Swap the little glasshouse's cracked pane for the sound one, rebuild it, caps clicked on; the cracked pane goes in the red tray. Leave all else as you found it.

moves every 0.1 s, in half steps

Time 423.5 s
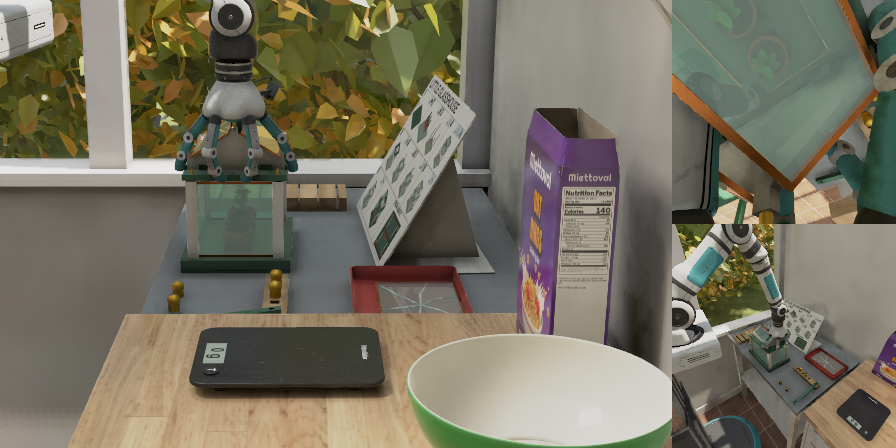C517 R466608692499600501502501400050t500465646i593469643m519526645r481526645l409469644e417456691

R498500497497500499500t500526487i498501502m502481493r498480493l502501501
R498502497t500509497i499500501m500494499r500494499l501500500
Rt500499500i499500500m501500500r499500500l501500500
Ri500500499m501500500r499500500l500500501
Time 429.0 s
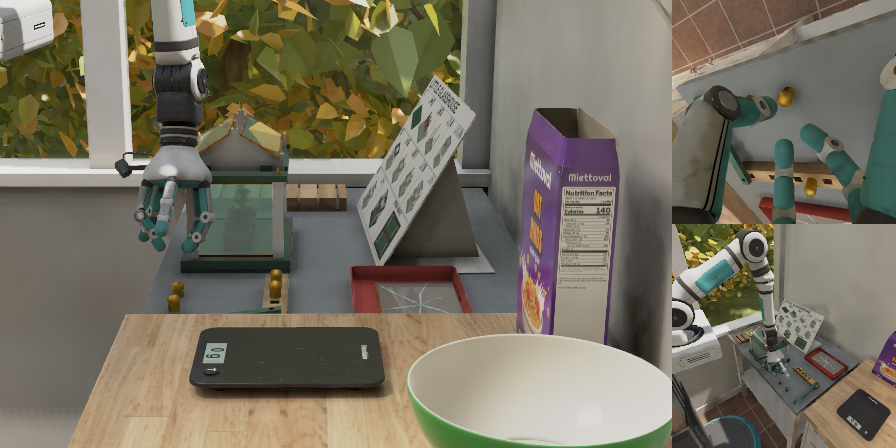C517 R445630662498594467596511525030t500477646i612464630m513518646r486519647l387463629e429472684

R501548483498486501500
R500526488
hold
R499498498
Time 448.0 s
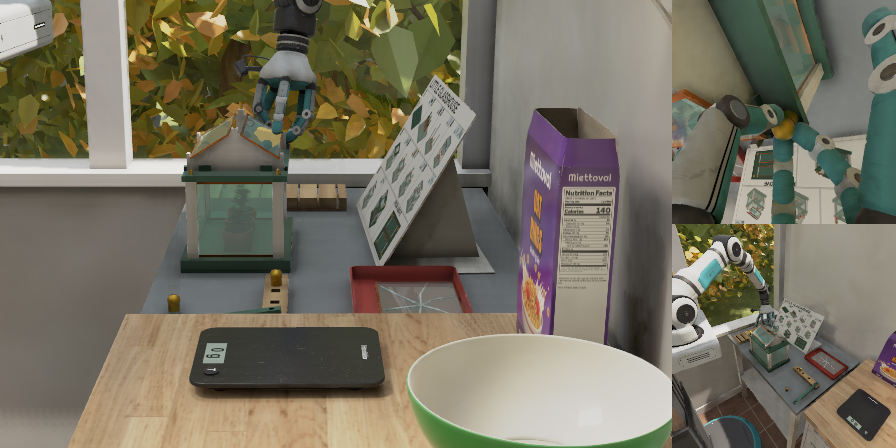C517 R483604745489594468596518521012t500486645i589471645m508512645r491511646l411471645e423477729

R496496498
R498494497
R498490497
hold
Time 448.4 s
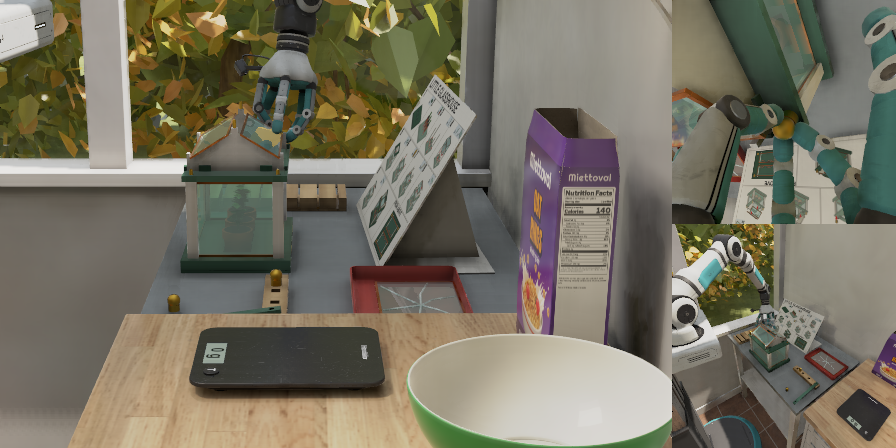C517 R483604745489594468596519521012t500486646i589471645m508512645r491511646l411471645e422476729

hold
hold
R497500499t500521486m488484487r513483486
R497504499t500507496m496494496r505494496
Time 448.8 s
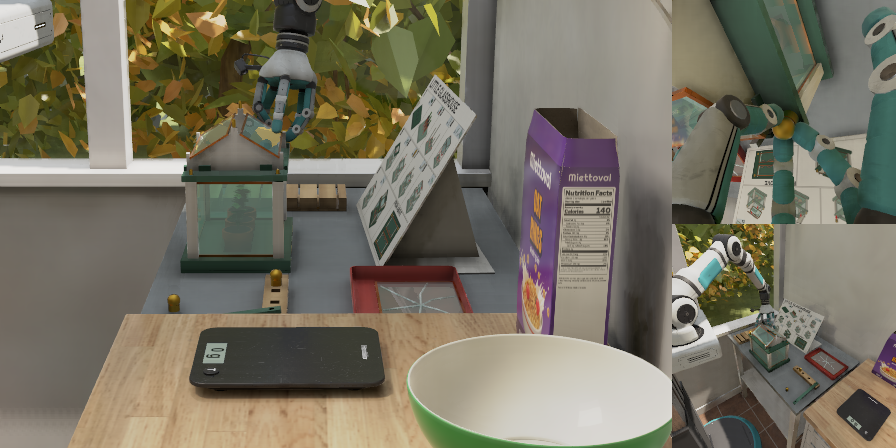C517 R483604745489594468596519521013t500485646i589471645m508512645r491511646l411471645e422476729

Rt500499500m500501500r499500500
hold
Rm500501500r500501500
Rt500500499r500501499
Rt500498499m502502499r499502499
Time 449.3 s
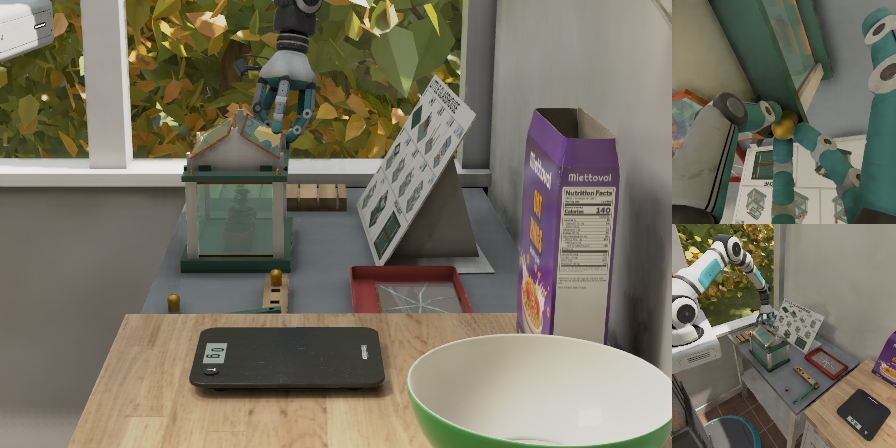C517 R483604745489594468596519521017t500483646i589471645m509513646r490513646l411471645e423477729

Rt500494500i508498496m504505500r496506500l492497496
R499488498t500493500i515495491m505506500r496507500l487495492
R499474503t500496501i516495490m503504501r497505501l485495491
R501458506i515495490l487496491
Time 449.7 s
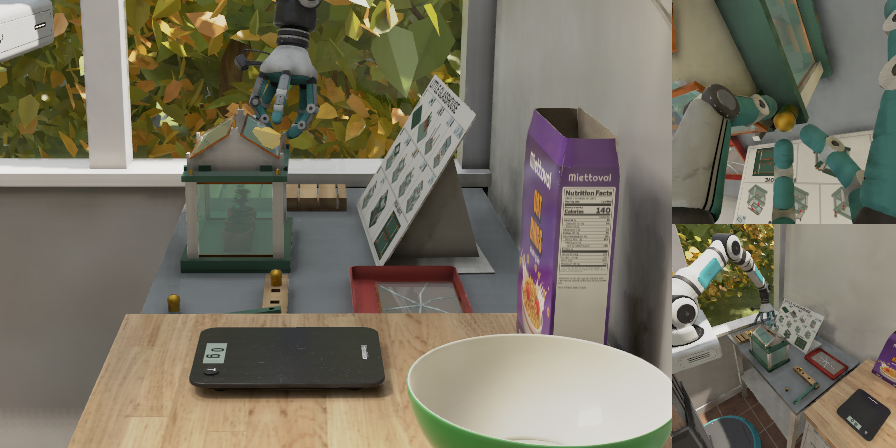C517 R483602746489594468596519521030t500477646i601467638m513518646r486518646l400468639e422475729

R508452505i511497492l488496491
R520466483505496501500i507498494l492497493
R533484454510494505500i503499497
R539494425514492508500l497499497
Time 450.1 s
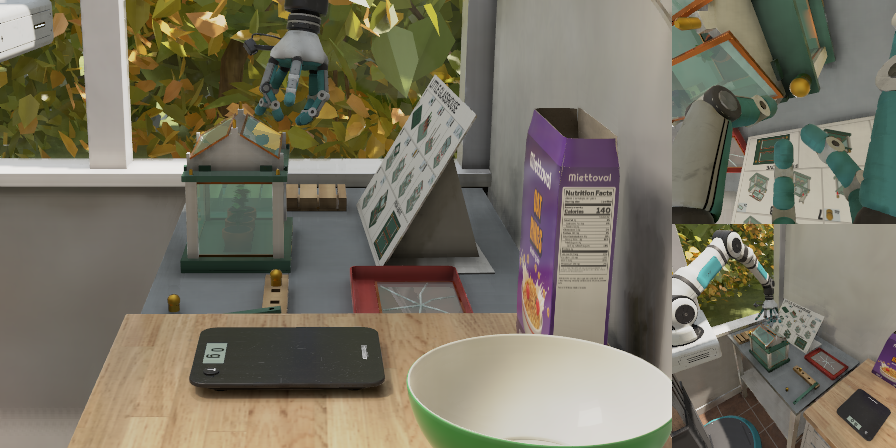C517 R489595740487595473595520525031t500477647i610464632m514519646r486519647l389464630e422472724

R539498406519488507500i504499496
R529496398520488509500i504499496
R518496395520488509500
R510498393520488509500
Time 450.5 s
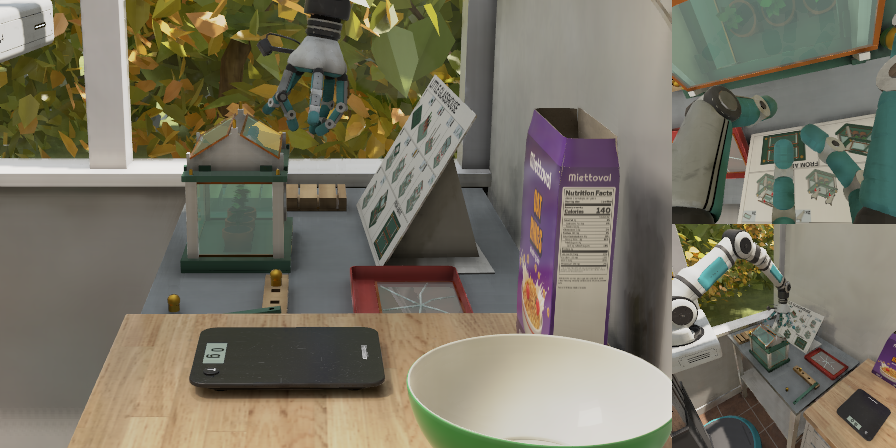C517 R495595718482597486590522537031t500477647i610464632m514519646r486519647l387463629e427471710

R504498392519490507500
R503498390519490507500
R503498390519488507500
R502500391517488508500
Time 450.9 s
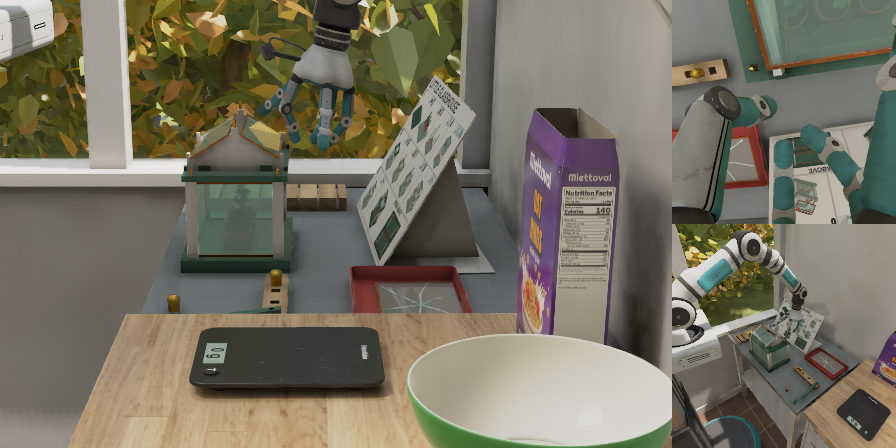C517 R496595694477597499585521548031t500477647i610464632m514519646r486519647l387463629e429471695

R503504393517490508500
R499516395517490508500
R494528398514490508500
R486546408513492506500
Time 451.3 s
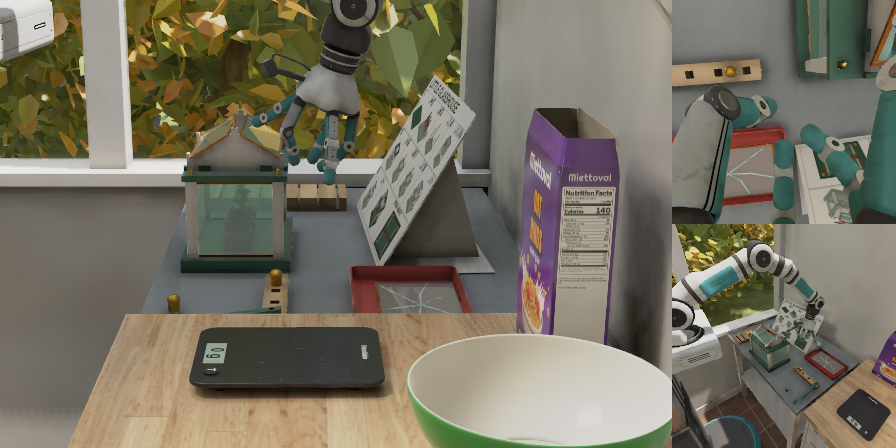C517 R496600671470595509580520557031t500477647i610464632m514519646r486519647l387463629e432478680

R483562419509494504500
R478576434505496501500
R475586447503498501500
R473590456
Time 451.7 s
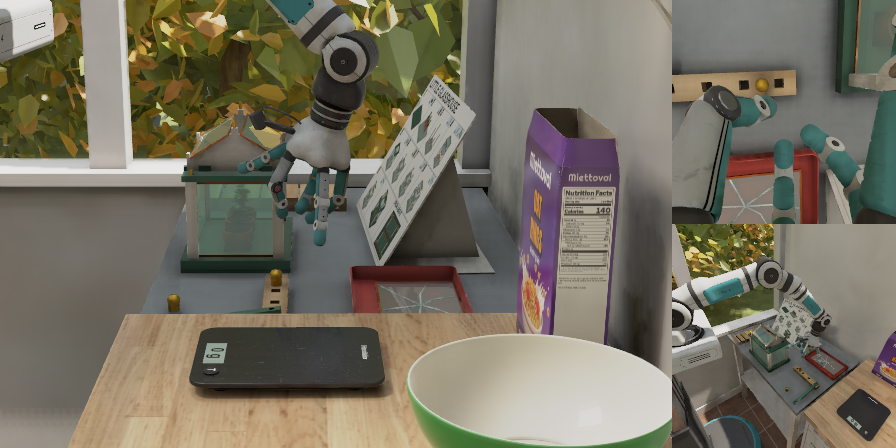C517 R491618658468594513578518560031t500477647i610464632m514519646r486519647l387463629e435491670

R473588463
R478572476
R482554490
R489528497
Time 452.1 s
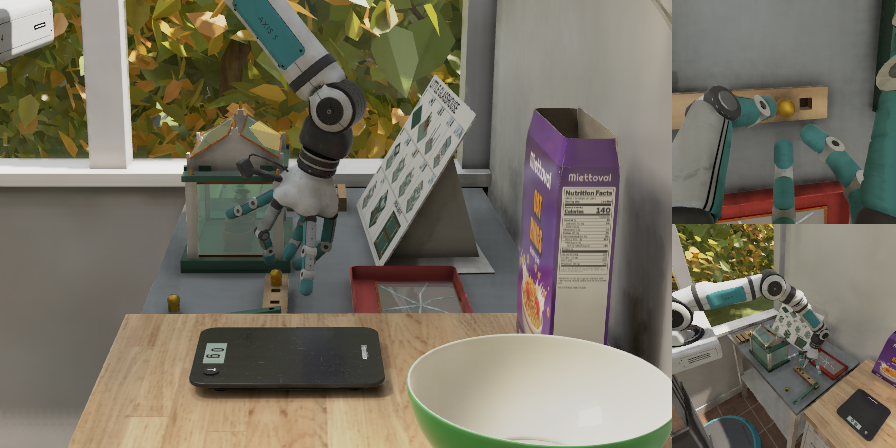C517 R487633653468594512578519560031t500477647i610464632m514519646r486519647l387463629e437502666

R494506501500500500500
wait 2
R499498498
hold
R496504500t500504500i502499498m499498500r502497500
R490516503t500505500m498497500r503496500
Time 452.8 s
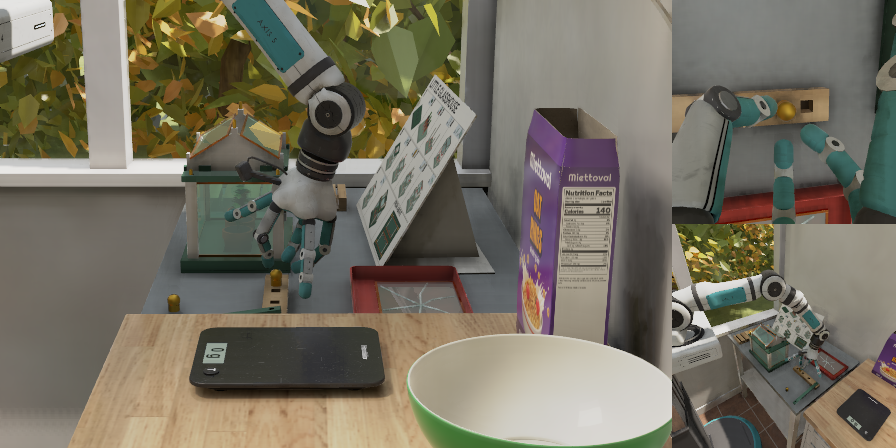C517 R486633653468594512578519560030t500478647i610464632m513518646r486519647l387463629e437503666

R487522506t500505500r503496500
R489520505t500505500m497497500r503496500
R492514502t500505500m497497500r503496500
R496506500t500505500i502499498m497497500r503496500
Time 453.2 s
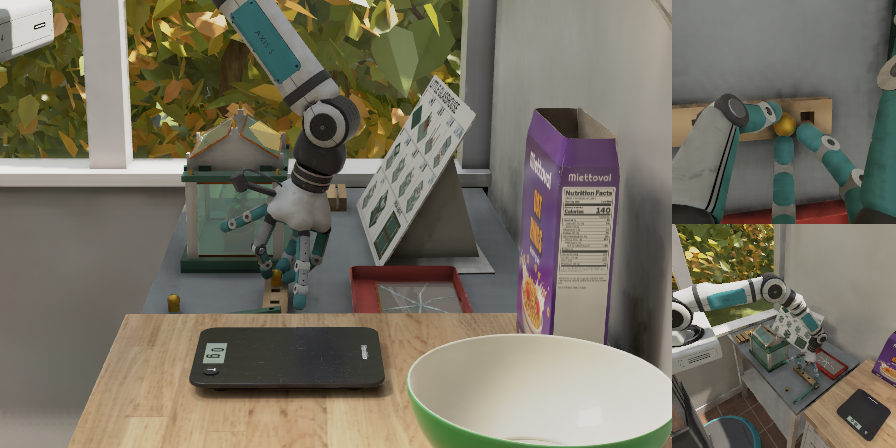C517 R485638654468594512578519560019t500484647i611464631m511515646r489514647l387463629e437505666

R497502499t500501500m498496500r504496500
Rt500506497m498496498r503496497
Rt500517489i499500501m492488491r509487490l504502504
Rt500528480i496502504m486481484r514480483l506502505
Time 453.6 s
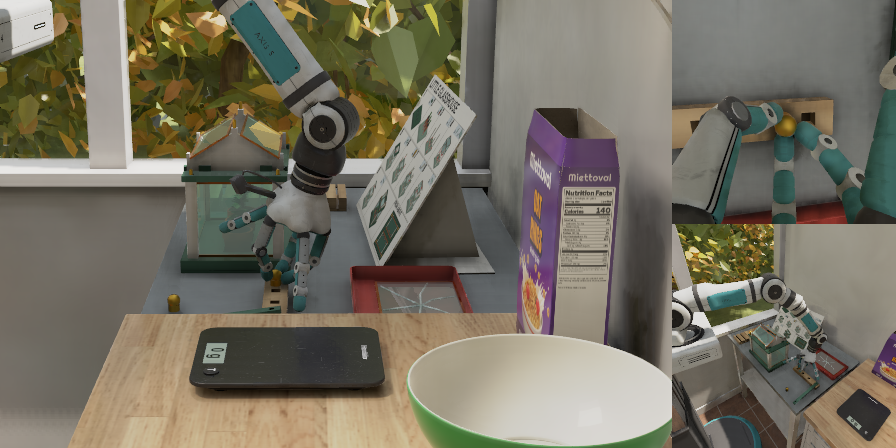C517 R485638654468594512578519560016t500485647i612464630m510513647r491512647l387463629e437505666

R497498499t500530477i493503506m484479482r516478481l506502505
Ri492503506r515479482l506502505
Rt500528479i493502506l506502505
Ri494502504l506502505
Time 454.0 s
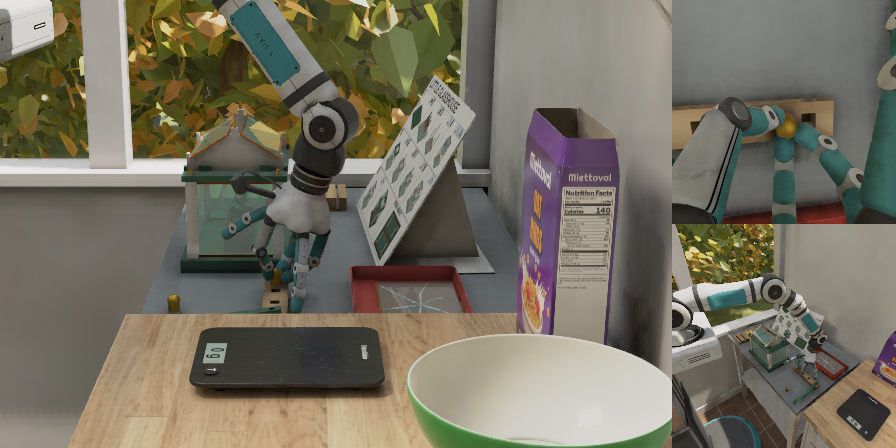C517 R484639654468594512578519560013t500487645i603467637m509513646r492512646l395466636e437505666

R497494499i494502504l506502504
R502480499i494502504l506502504
R506462499i494502504l506502504
R505440504500508500500i495502503l507502504
